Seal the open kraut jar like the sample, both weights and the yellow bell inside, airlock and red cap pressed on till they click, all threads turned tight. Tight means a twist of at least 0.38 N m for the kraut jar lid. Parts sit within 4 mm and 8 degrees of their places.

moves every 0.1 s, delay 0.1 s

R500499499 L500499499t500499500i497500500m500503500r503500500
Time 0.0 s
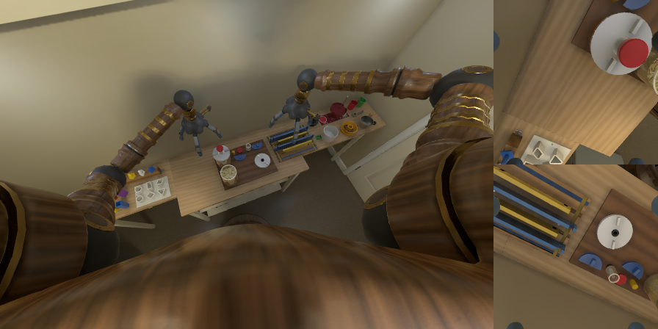C567 R562687392500600500400500493195t500390679i609500679m500609679r391500679e636575330 L435702382500600500600500507196t500610679i610500679m500390679r390500679e377637295

Lt500490502i495500500m500505500r512500503
Lt500462509i495500500m500505500r528500507
R499499498 Lt500456508i494500500m500506500r528500506
Lt500456504i495500500m500505500r528500504
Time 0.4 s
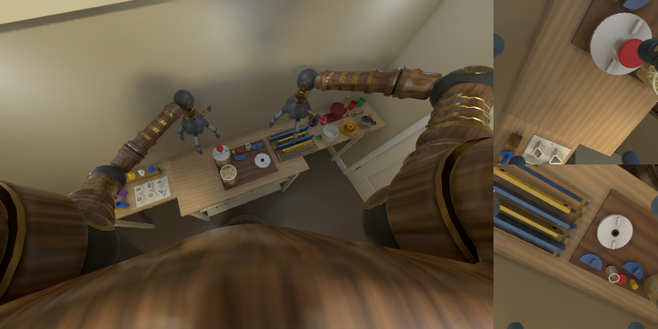C567 R562687392500600500400500493195t500390679i609500679m500609679r391500679e636575330 L435702382500600500600500507161t500577687i603500679m500397679r413500685e377637295

Lt500456496r527500501
Lt500457492r525500500
Lt500466492r522500500
Lr520500499
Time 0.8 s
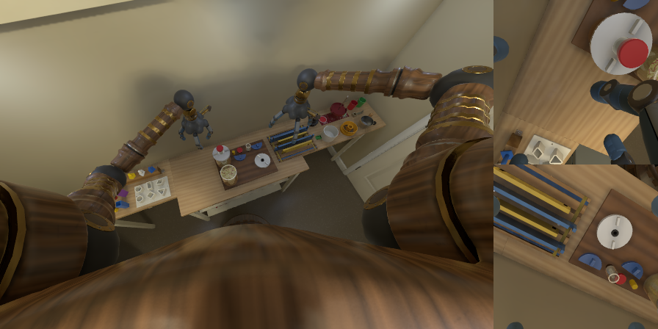C567 R562687392500600500400500493195t500390679i609500679m500609679r391500679e636575330 L435702382500600500600500507105t500524681i600500679m500400679r443500686e377637295

Lr520500498
Lr520500497
Lr519500496
Lr519500496
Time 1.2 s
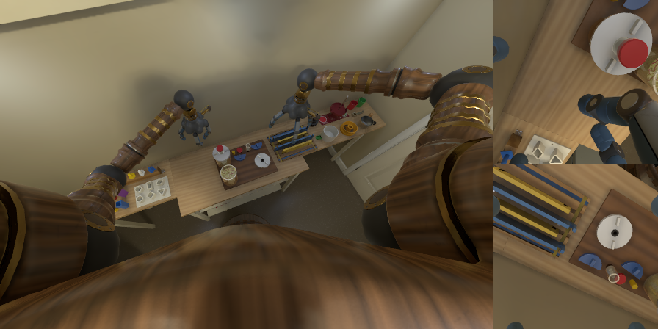C567 R562687392500600500400500493195t500390679i609500679m500609679r391500679e636575330 L435702382500600500600500507097t500517679i600500679m500400679r467500683e377637295

Lr516500496
hold
L499499498
L499499497
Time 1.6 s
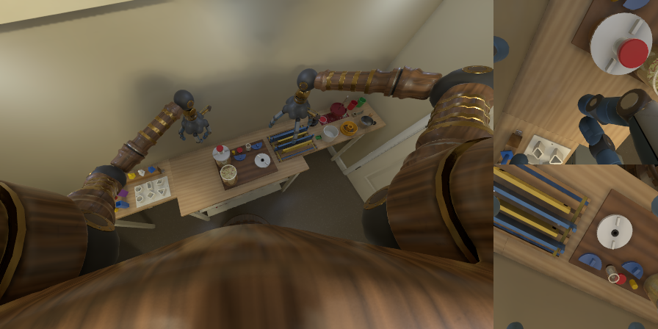C567 R562687392500600500400500493195t500390679i609500679m500609679r391500679e636575330 L435702382500600500600500507097t500517679i600500679m500400679r482500679e377637295

L499499497
hold
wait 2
R501499498
R503499498 B500500502
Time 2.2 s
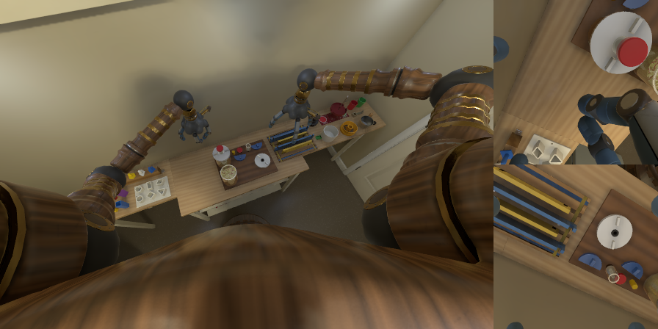C567 R562687392500600500400500493195t500390679i609500679m500609679r391500679e636575330 L435702382500600500600500507097t500517679i600500679m500400679r483500679e377637294

R505499497500501500500 B500500505
R507499496500502500500 B500500507
R509499494500502500500 B500500508
R511499494500502500500 B500500510
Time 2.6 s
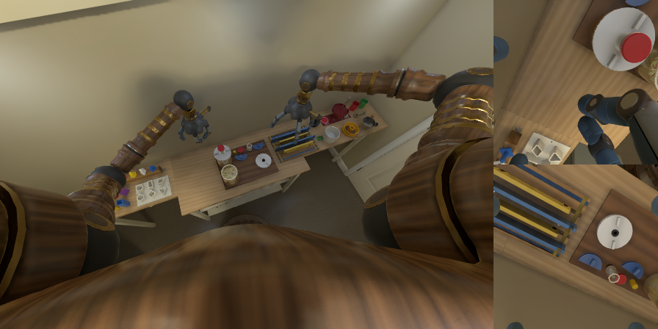C567 R566687391500600500400500495195t500390679i609500679m500609679r391500679e638575328 L435702382500600500600500507097t500517679i600500679m500400679r483500679e377637294

R513499493500502500500 B500500512
R516499492500503500500 B500500514
R518499491500503500500 B500500516
R519499490500504500500e509495491 B500500518
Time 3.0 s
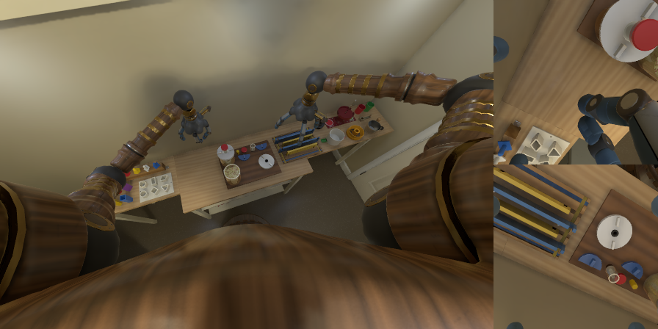C567 R573687388499600500400499499195t500390679i609500679m500609679r391500679e643574322 L435702382500600500600500507097t500517679i600500679m500400679r483500679e377637295

R520499489500504499500e510496489 B500500519
R521499488500504499500e511498487 B500500520
R522499487500504500500e512498485 B500500521
R523499487500504500500 B500500521
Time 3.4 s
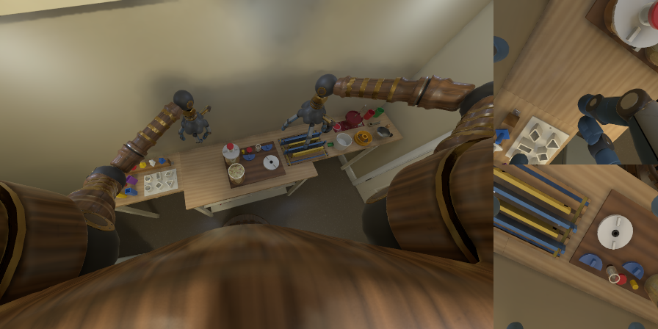C567 R582687383500600500400500506195t500390679i609500679m500609679r391500679e649572315 L435702382500600500600500507097t500517679i600500679m500400679r483500679e377637295

R524499486500504500500 B500500522
R525499485500505500500 B500500523
R524499484500505500500 B500500524
R523499483500505500500 B500500524
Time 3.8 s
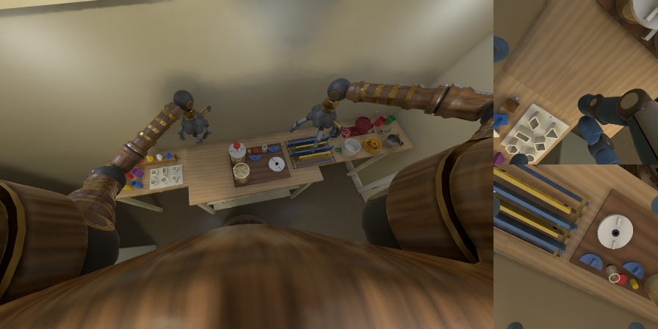C567 R593687377500600500401500513195t500390679i609500679m500609679r391500679e655571306 L435702382500600500600500507097t500517679i600500679m500400679r483500679e377637295

R523499483500505500500e510495483 B500500523
R523499483500504499500 B500500523
R523499483500504499500 B500500523
R522499484500504500500 B500500522
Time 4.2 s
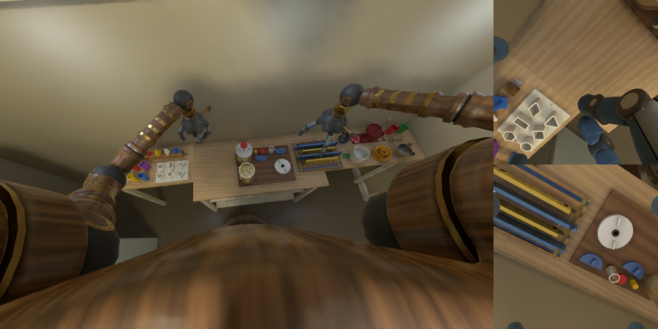C567 R604687370500600501402500520195t500390679i609500679m500609679r391500679e661569296 L435701382500600500600500507097t500517679i600500679m500400679r483500679e377637295

R520499483499504500500 B500500521
R518499483499504500500 B500500521
R517499484500504500500 B500500520
R516499485500504500500 B500500518
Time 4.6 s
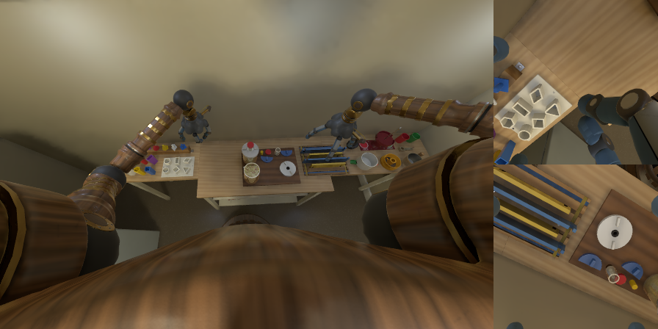C567 R612687364500600500403500526195t500390679i609500679m500609679r391500679e664568286 L435701382500600500600500507097t500517679i600500679m500400679r483500679e377637295

R514499486500503500500 B500500516
R513499487500503500500e503495491 B500500515
R511499489500503500500e503496491 B500500513
R509499490e502498493 B500500511
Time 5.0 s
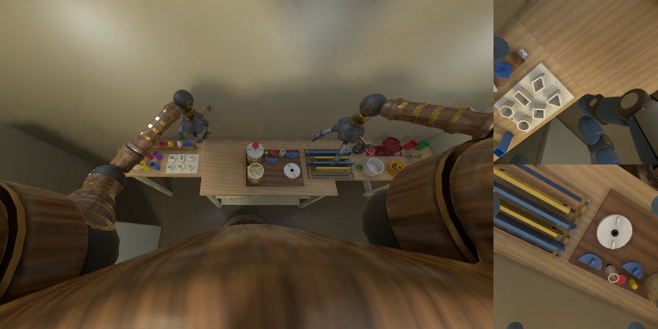C567 R618687359500600500405500530195t500390679i609500679m500609679r391500679e667566280 L435702382500600500600500507097t500517679i600500679m500400679r483500679e377637295

R507499491500502500500e501501495 B500500509
R506499493 B500500508
R504499494 B500500505
B500500503
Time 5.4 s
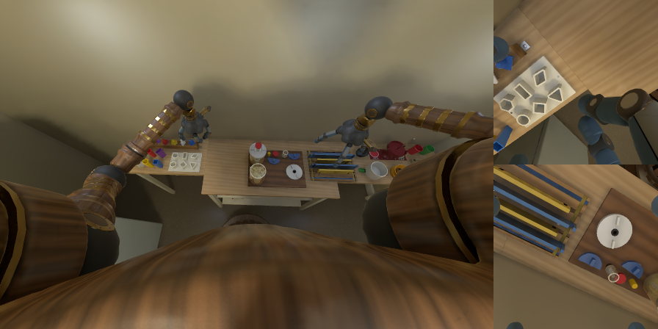C567 R621687356499600500405499532195t500390679i609500679m500609679r391500679e668566276 L435702382500600500600500507097t500517679i600500679m500400679r483500679e377637295

R500499498500501499500
hold
R499499499500500500500
hold
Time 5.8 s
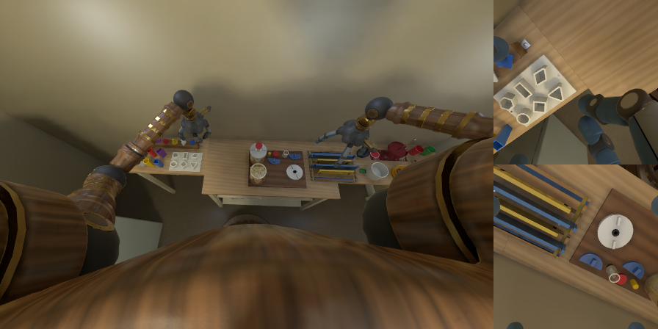C567 R622687356500600500406500533195t500390679i609500679m500609679r391500679e667566276 L435702382500600500600500507097t500517679i600500679m500400679r483500679e377637295

hold
Rt500506500i495500500m500495500r505500500
Rt500521506i477500506m500477506r523500506
Rt500544508i472500506m500472506r528500506
Rt500543506i472500505m500473505r528500505
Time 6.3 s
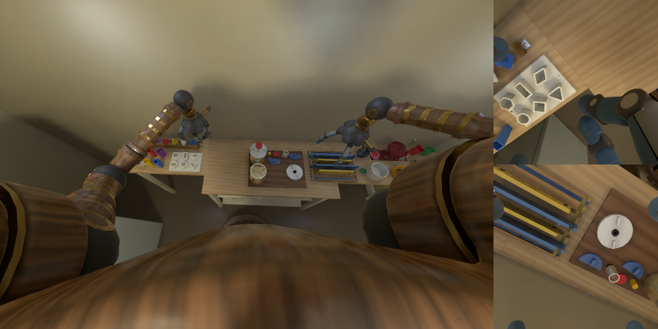C567 R622687356500600500406500533173t500404683i597500682m500597682r403500682e667566276 L435702382500600500600500507097t500517679i600500679m500400679r483500679e377637295

Rt500547499i472500502m500472502r528500502
Rt500550488i472500500m500472500r528500500
Rt500550479i473500498m500472498r527500498
Rt500546470i476500498m500473496r524500498
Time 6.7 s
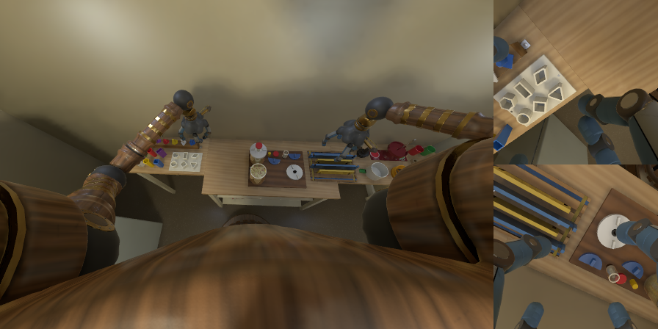C567 R622687356500600500406500533072t500470680i562500685m500562685r438500685e667566276 L435702382500600500600500507097t500517679i600500679m500400679r483500679e377637295

Rt500535474i479500497m500473493r521500497
Rt500526480i481500497m500474492r519500497
Rt500522482i481500496m500475490r519500496
Rt500520474i484500496m500476488r516500496
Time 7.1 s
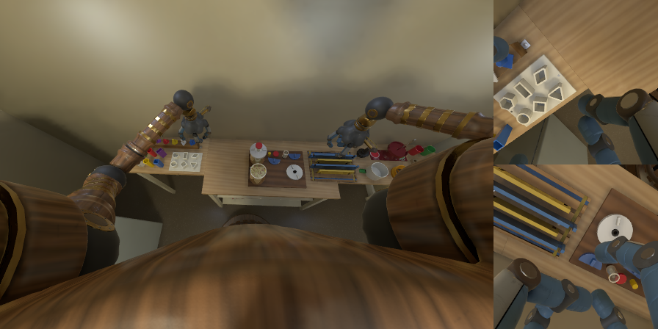C567 R622687356500600500406500533000t500516649i536500682m500529678r464500682e667566276 L435702382500600500600500507097t500517679i600500679m500400679r483500679e377637295

Rt500516476m500478488
Rt500509484m500481489
R498498498m500483490
R498498497i499500500m500484489r501500500
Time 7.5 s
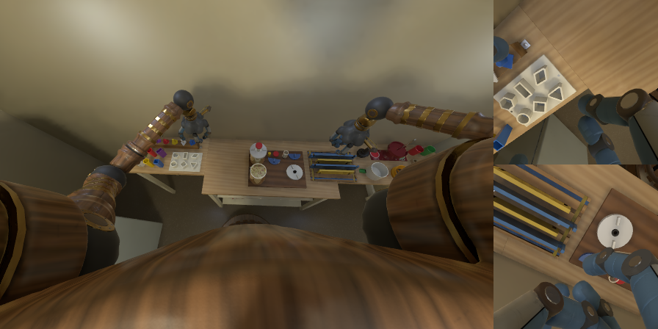C567 R622687356500600500406500533000t500533624i523500679m500506666r477500679e667566276 L435702382500600500600500507097t500517679i600500679m500400679r483500679e377637295

Rm500484489
Rm500484489
Rm500485490
Rm500485490
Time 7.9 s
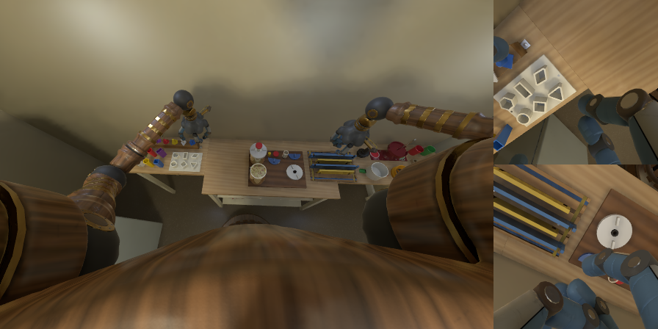C567 R621687355500600500406500533000t500533621i523500679m500501662r477500679e668565276 L435702382500600500600500507097t500517679i600500679m500400679r483500679e377637295

R493503501500497500500m500485489 L504502495501501500500
R484512504499493500500m500485489 L512507488503503501500
R474522507498486501500m500485489 L522513480506504502500
R465530511497477502500m500485489 L530517473508506502500e506516480
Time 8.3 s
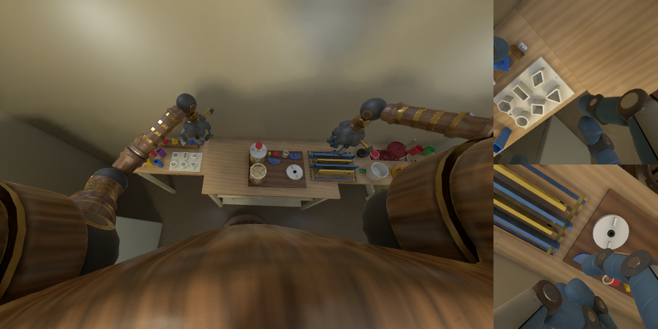C567 R615692357499600498402499522000t500533620i523500679m500499661r477500679e666570282 L440705378499600504600501503097t500517679i600500679m500400679r483500679e378641291

R458535513497471503500m500485489 L536520468510507502500e506516478
R455538514497469503500m500485489 L539522465511507503500e508516479
R454539514498468504500m500485489 L541523463510508504500e510515482
R454539513498467504500 L541523464510508504500e511513487
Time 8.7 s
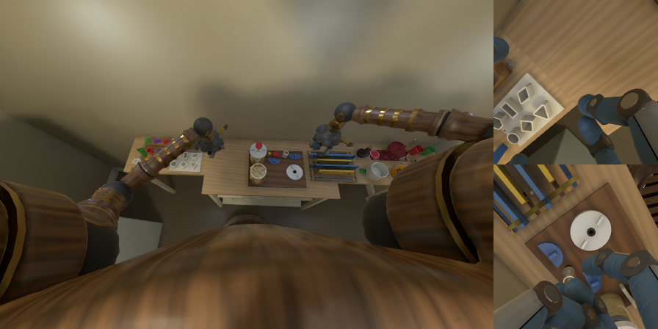C567 R596709364496600492403494475000t500532620i523500679m500498661r477500679e655582302 L457714364495598520599507492097t500517679i600500679m500400679r483500679e381648281

R454539513498468505500 L541523464510508504500e512512491
R454539514498468506500 L541523464510508505500e515511495
R455540514498468506500 L541523463510508505500e518511498
R456541513499468506500 L542523464510508505500e522512500
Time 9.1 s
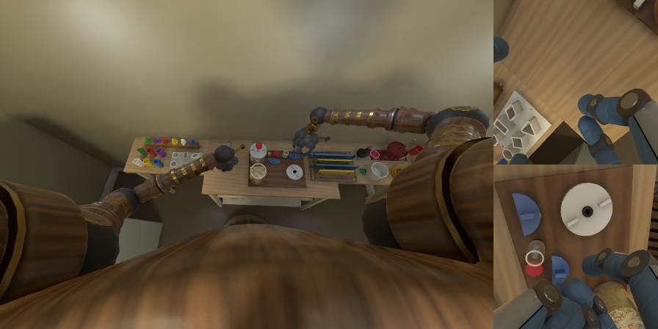C567 R577728370493599484428484433000t500532620i523500679m500498661r477500679e639595320 L476725349492593536597516482097t500517679i600500679m500400679r483500679e387653278

R458542512499469507500 L541524464510507505500e527513501
R462543512500470508500m500485489 L541523463510507506500
R468541510500474507500 L541523464510507506500
R474536507500479506500 L542524464510507506500
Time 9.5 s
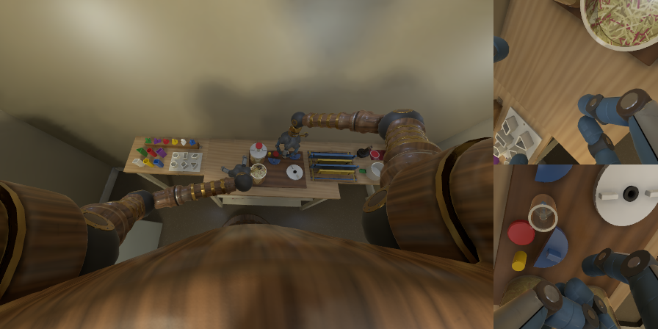C567 R560747376491597478466476409000t500532620i523500679m500498661r477500679e619612329 L494735334488585551593528475097t500517679i600500679m500400679r483500679e401659277

R481529505501486504500e467523507 L541524464510507507500
R488523503502494502500e476516504 L541523464509507507500
R494514502 L540522464509506507500
R497506500 L538521467509505507500
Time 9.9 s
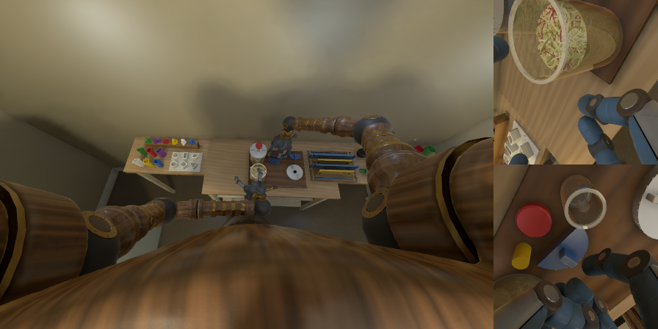C567 R554758378489597477480475405000t500532620i523500679m500498661r477500679e608619331 L512745319485575564586542471097t500517679i600500679m500400679r483500679e422667269

R499500499 L534520470508505506500
L528517474507505505500
L522513480505504504500
L517510485504503503500
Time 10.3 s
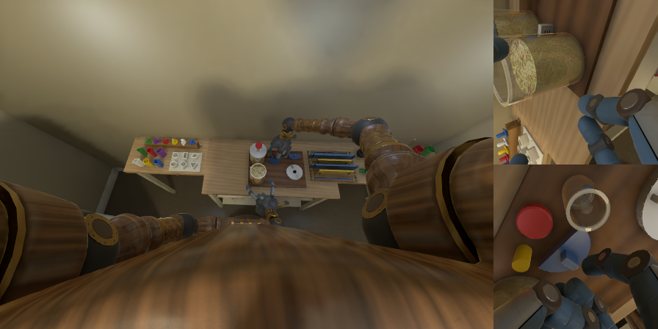C567 R554758378489597478479476405000t500532620i523500679m500498661r477500679e607620332 L525753308483566573580552471097t500517679i600500679m500400679r483500679e438671255

Rm500485488 L510507490
L503503496501501500500
hold
Rm500485489 L499499500
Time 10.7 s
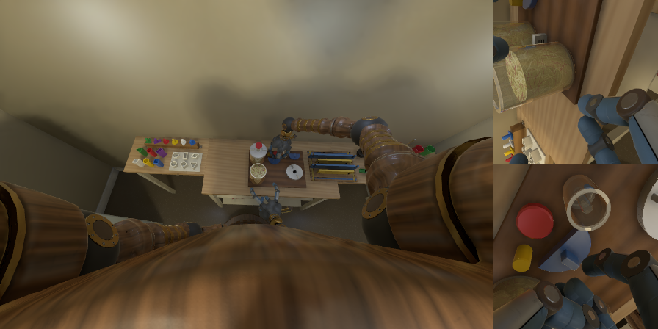C567 R554758378489597478479476405000t500532620i523500679m500498660r477500679e607620332 L528754306484564575579554471097t500517679i600500679m500400679r483500679e442671250

L499499499
R497503498
R495510497
R493516496
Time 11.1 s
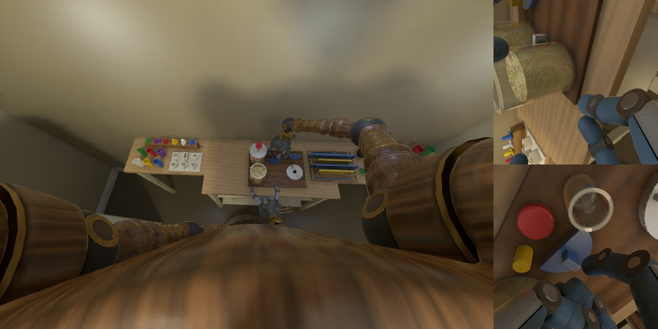C567 R553760378489597478479476405000t500532619i523500679m500498661r477500679e605621331 L528754306484564575579554471097t500517679i600500679m500400679r483500679e442671251

R493518496
R496516497
R498513497
R499508498
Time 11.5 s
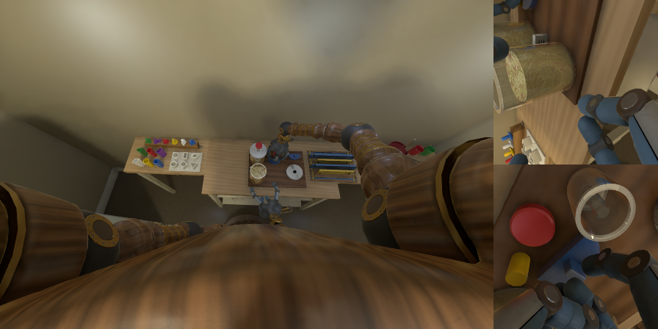C567 R552768377489597477479475405000t500532620i523500679m500498661r477500679e600627330 L528754306484564575579554470097t500517679i600500679m500400679r483500679e442671250

hold
hold
hold
hold
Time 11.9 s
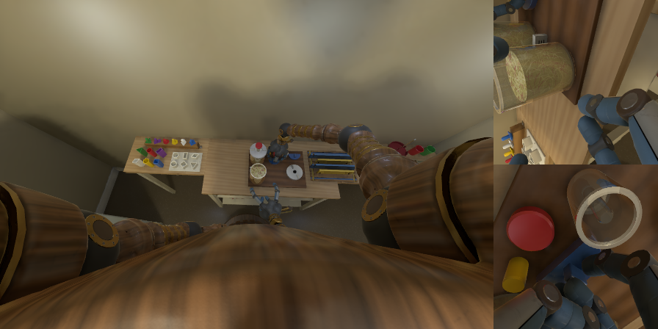C567 R551769377489597478479476405000t500533619i523500679m500497661r477500679e599628330 L528754306484564575579554471097t500517679i600500679m500400679r483500679e442671251

Ri488500499r512500499
hold
Ri488500498r512500498
R500499499i490500497r512500496
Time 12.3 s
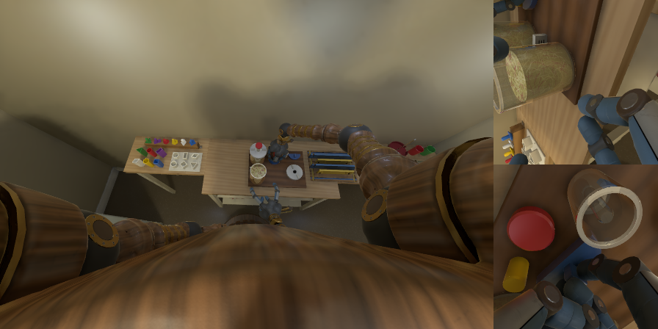C567 R551769377489597478479476405000t500532620i514500679m500497661r486500679e599627330 L528754306484564575579554471097t500517679i600500679m500400679r483500679e442671251

Ri483500493r516500493
Ri483500492r517500492
R499500499i482500491r518500491
hold
Ri483499491
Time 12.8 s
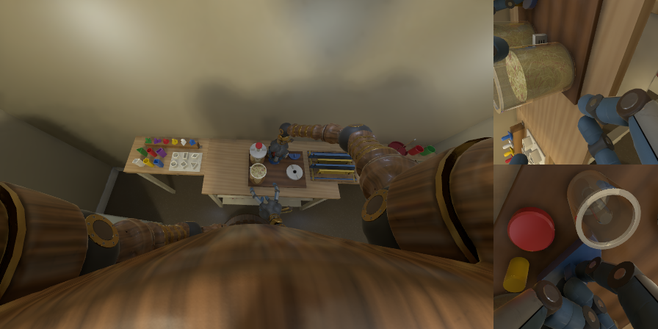C567 R552768377489597478479476405000t500533619i513501680m500497661r487501680e599627330 L528754306484564575579554471097t500517679i600500679m500400679r483500679e442671251

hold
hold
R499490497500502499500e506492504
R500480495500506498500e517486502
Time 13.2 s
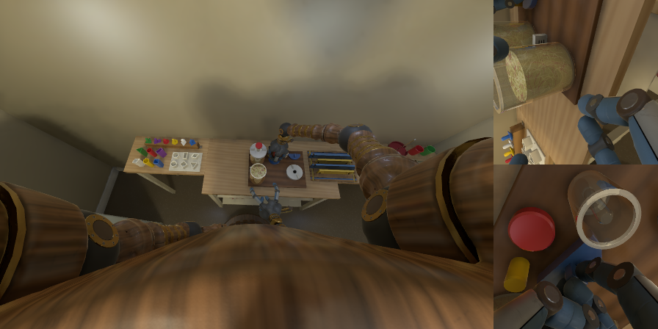C567 R552767377490597478478476406000t500532619i513500681m500497660r487500681e601626331 L528754306484564575579554471097t500517679i600500679m500400679r483500679e442671251

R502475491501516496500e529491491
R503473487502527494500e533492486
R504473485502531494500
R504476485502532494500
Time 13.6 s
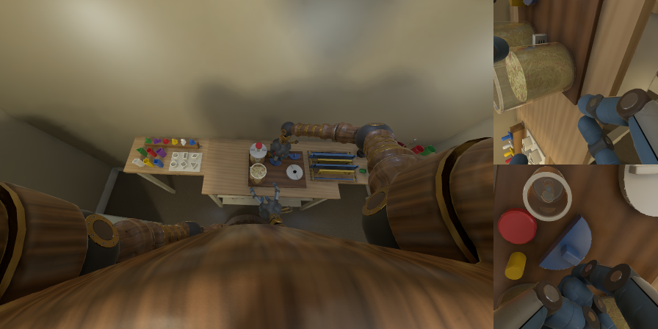C567 R553756373491598484445482418000t500533619i508499678m500497660r492500678e615621325 L528754306484564575579554471097t500517679i600500679m500400679r483500679e442671250

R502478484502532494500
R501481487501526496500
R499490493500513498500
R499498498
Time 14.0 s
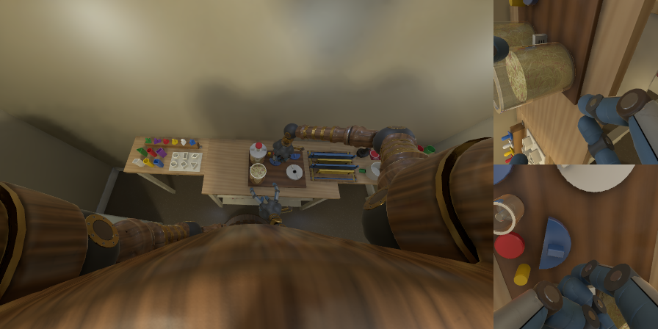C567 R554749369492599490419487443000t500532619i508499678m500497660r492500678e624618320 L528754306484564575579554471097t500517679i600500679m500400679r483500679e442671251

hold
hold
R498503507499489502500
R497507514497478503500
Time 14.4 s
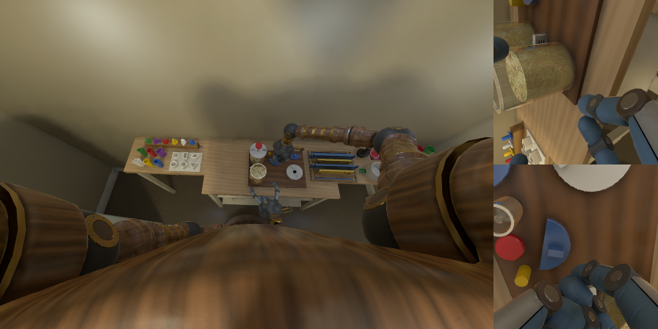C567 R554750370492599488423486438000t500532619i508499678m500496660r492500678e622618322 L528754306484564575579554471097t500517679i600500679m500400679r483500679e442671251

R498511517496473504500
R499513517497473505500
R500514512498475505500
R500513506498479505500
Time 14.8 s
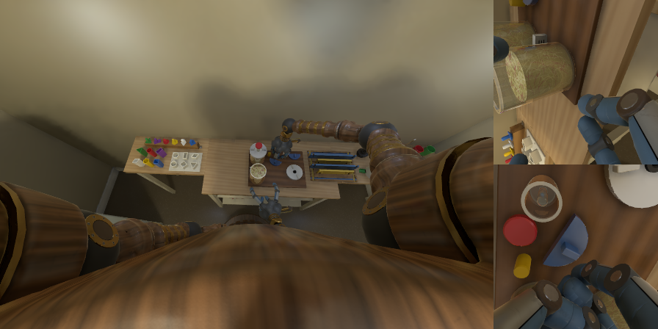C567 R554756376491597479454477414000t500532619i508499678m500496659r493500678e611621328 L528754306484564575579554470097t500517679i600500679m500400679r483500679e442671250

R500507501499488503500
R500501499
R500499499501499500500
hold
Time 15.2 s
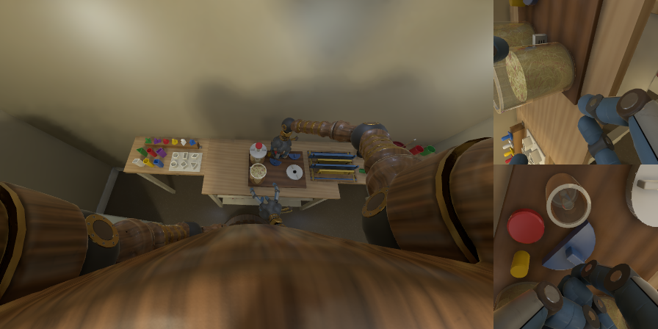C567 R554758377491597477465475410000t500532619i508499678m500496659r493500678e608623328 L528754306484564575579554471097t500517679i600500679m500400679r483500679e442671251

hold
Ri508501501r492500501
Ri511501502r489500502
Ri512501502r488500502
Ri512500501r488500501
